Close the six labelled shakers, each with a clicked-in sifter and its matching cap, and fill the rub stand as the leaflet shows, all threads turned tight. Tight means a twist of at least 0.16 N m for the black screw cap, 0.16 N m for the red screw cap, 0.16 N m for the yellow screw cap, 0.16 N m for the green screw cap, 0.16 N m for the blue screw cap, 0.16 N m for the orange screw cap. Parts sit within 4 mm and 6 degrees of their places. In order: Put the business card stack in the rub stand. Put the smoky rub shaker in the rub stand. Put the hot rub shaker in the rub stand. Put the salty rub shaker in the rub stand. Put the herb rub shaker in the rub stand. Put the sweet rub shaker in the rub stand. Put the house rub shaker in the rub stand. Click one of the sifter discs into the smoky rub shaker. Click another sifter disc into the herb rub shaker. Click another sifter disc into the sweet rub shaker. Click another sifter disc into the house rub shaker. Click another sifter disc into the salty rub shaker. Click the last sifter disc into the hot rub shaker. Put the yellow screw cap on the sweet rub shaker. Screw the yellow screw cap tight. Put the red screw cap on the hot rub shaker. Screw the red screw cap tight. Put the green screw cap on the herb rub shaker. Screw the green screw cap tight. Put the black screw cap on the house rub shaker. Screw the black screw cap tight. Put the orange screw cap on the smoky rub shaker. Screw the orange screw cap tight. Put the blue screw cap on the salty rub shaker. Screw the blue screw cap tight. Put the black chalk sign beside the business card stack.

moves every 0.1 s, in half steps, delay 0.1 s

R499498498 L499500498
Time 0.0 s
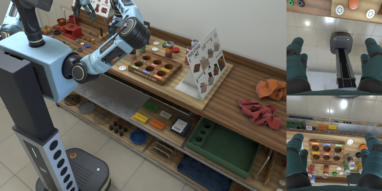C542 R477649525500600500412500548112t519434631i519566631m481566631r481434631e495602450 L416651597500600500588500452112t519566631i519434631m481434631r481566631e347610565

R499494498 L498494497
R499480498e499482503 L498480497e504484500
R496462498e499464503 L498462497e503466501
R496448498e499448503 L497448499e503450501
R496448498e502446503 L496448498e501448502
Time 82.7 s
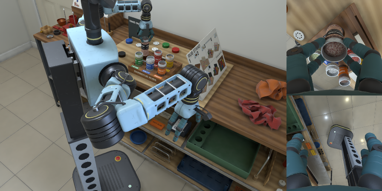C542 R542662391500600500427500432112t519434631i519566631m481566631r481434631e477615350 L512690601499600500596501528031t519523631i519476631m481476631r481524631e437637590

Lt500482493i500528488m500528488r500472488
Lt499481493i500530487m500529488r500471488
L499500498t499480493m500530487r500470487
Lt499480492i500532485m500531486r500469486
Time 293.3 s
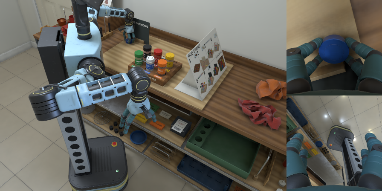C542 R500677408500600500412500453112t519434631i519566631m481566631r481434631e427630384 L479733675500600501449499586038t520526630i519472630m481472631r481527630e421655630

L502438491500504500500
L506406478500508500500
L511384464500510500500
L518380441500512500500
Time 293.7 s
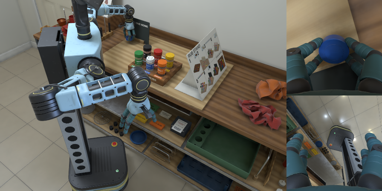C542 R500677408500600500412500453112t519434631i519566631m481566631r481434631e428630384 L480719671500600501453499588038t520526630i519472630m481472631r481527630e417655629

L526384424500512500500e481506494
L533400403499512501500e491506498
L538412392499514501500
L542430379499514501500
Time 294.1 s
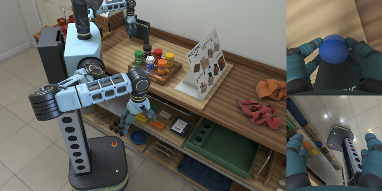C542 R500677408500600500412500453112t519434631i519566631m481566631r481434631e428630384 L485705659500600501458499591038t520526630i519472630m481472631r481527630e414656629

L544442373499514501500
L547456367497514500500
L548464363497514500500
L548472360497514500500
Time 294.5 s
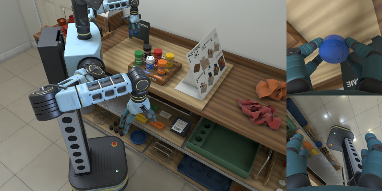C542 R500677407500600500412500453112t519434631i519566631m481566631r481434631e428630384 L492697640500600502465498594038t520526630i519472630m481472631r481527630e417654629

L548478360497514500500
L548482360497514500500
L548484360497514500500
L549484359497514500500e576464499
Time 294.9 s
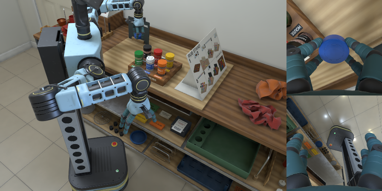C542 R500677407500600500412500453112t519434631i519566631m481566631r481434631e428630384 L501693615500600502473498596038t520526630i519472630m481472631r481527630e426650630

L548486357497514500500t498474490i501543478m501543478r501459479e588458496
L547488359497514500500i501543478m501543478r501459479
L547490359497514500500i501543478m501543478r501459479
L547494359497514500500i501542478m501542478r501459479
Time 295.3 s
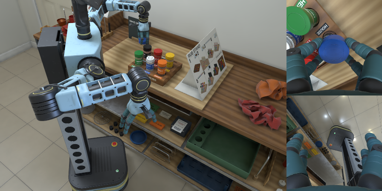C542 R500677407500600500412500453112t519434631i519566631m481566631r481434631e427629385 L508691596500600502479498598038t519527630i519472630m481472631r481527630e440644629

L548500360497514500500i501542478m501542478r501459479
L545510363497514500500i501542478m501542478r501459479e608464458
L542520373497514500500i501542478m501542478r501459479e602472452
L532534402499512499500i501542478m501542478r502459479e579484461
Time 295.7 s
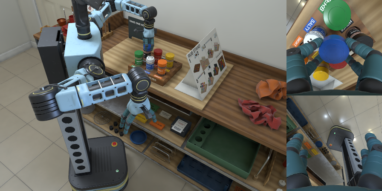C542 R500677407500600500412500453112t519434631i519566631m481566631r481434631e427629385 L515692575499600502486498599038t519527630i519472630m481472631r481527630e457638623

L519544437499510499500i502542478m502542478r502459479e551498473
L508538467i502542478m502542478r502459479
Li502542478m502542478r502459479
Li502542478m502542478r502459479
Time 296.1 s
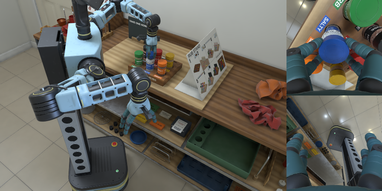C542 R500677407500600500412500453112t519434631i519566631m481566631r481434631e427630385 L518698567500600502490498600038t519527630i519472630m481472631r481527630e464638620

Li502542478m502542478r502459479
Li502542478m502542478r502459479
Lt499474491i502542478m502542478r502459479
Li502542478m502542478r502459479
Li502542478m502543478r502459479
Li502542478m502543477r502459479
L497500503i502542478m502543477r502459479
Li502542478m502543477r502459479
Li502542478m502543477r502459479
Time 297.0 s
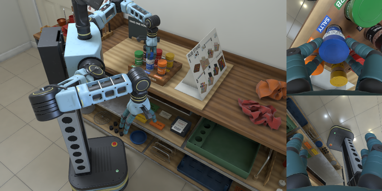C542 R500677407500600500412500453112t519434631i519566631m481566631r481434631e427630385 L518698567500600501491499600038t519527630i519472630m481472631r481527630e463638620

Li502542478m502543477r502459479
Li502542478m502543477r502459479
Li502542478m502543477r502459479
Li502542478m502543477r502459479
L497504500i502542478m502543477r502459479
L496512499i502542478m502543477r502459479
L496520499i502542478m502543477r502459479
L496526499i502542478m502543477r502459479
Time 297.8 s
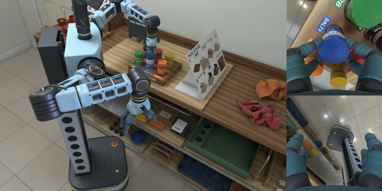C542 R500677407500600500412500453112t519434631i519566631m481566631r481434631e427630385 L518700567500600501491499600038t519527630i519472630m481472631r481527630e464639620

L497522500499512499500i502542478m502543477r502459479
L497516500499534499500i502542478m502543477r502459479
L497508500499562499500i502542478m502543477r502459479
L497506500500592500500i502542478m502542478r502459479
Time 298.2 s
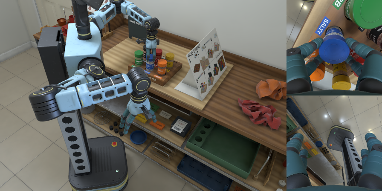C542 R500677407500600500412500453112t519434631i519566631m481566631r481434631e427630385 L518702567501600500510500599038t519527630i519472630m481472630r481528630e463640620

L499506501500614500500i502542478m502542478r502459479
L499506501500626500500i502542478m502542478r502459479e500502500
L499506501500632500500i502542478m502542478r502459479
L497506500500632500500i502542478m502542478r502459479
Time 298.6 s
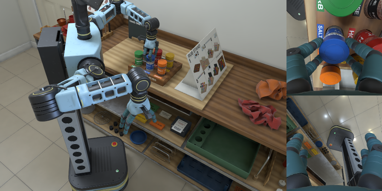C542 R500677407500600500412500453112t519434631i519566631m481566631r481434631e428630384 L518702567501600500569499572038t519527630i519472630m481472630r481528630e463641621

L497506500501634499500i502542478m502542478r503459479
L497506500501634499500i503542479m503542478r503459479
L497506500501634499500i503542479m503542478r503459479
L499506501500634500500i503542479m503542478r503459479e499500501
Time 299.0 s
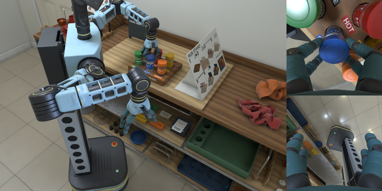C542 R500677407500600500412500453112t519434631i519566631m481566631r481434631e428630384 L518703567501600500598499517038t519527630i519472630m481472630r481528630e463642621

L499506501500634500500i503542478m503542478r503459479
L499506501500634500500i503542478m503542478r503459479
L497506500501632499500i503542478m503542478r503459479
L497506500500632497500i503542478m503542478r503459479
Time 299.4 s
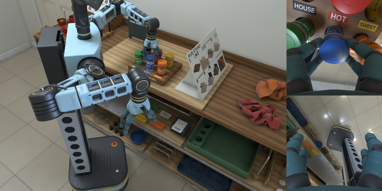C542 R500677407500600500412500453112t519434631i519566631m481566631r481434631e427629384 L518703567501600499586499448038t519527630i519472630m481472630r481528630e463642621

L497506500499632499500i503542478m503542478r503459479
L497506500499634499500i503542478m503542478r503459479
L497506500499634499500i503542478m503542478r503459479e500502500
L497506500499634499500i503542478m503542478r503459479
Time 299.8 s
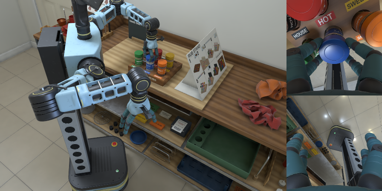C542 R500677407500600500412500453112t519434631i519566631m481566631r481434631e427629385 L518703567500600499531499405038t519527630i519472630m481472630r481528630e463643621

L497506500499634499500i503542478m503542478r503459479
L497506500499634499500i503542478m503542478r503459479
L497506500499634499500i503542478m503542478r503459479
L496506502500634500500i503542478m503542478r503459479
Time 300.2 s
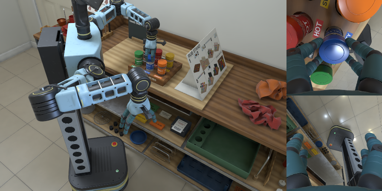C542 R500677407500600500412500453112t519434631i519566631m481566631r481434631e427629385 L518703567500600499460499408038t519527630i519472630m481472630r481528630e464644621

L496506502500634500500t498474491i503542478m503542478r503459479e500500500
L497506500500634500500i503542478m503542478r503459479
L497506500499632501500i503542478m503542478r503459479
L496506502499632501500t499474491i503542478m503542478r503459479
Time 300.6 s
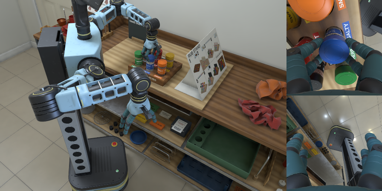C542 R500677407500600500412500453112t519434631i519566631m481566631r481434631e427630384 L518703567500600500410500457039t519527630i519472630m481472630r481528630e464644621

L497506503499624501500i503542478m503542478r503459479
L497506503499608501500i503542478m503542478r503459479
L496506502499578501500i503542478m503542478r503459479
L496504502499546501500i503542478m503542478r503459479
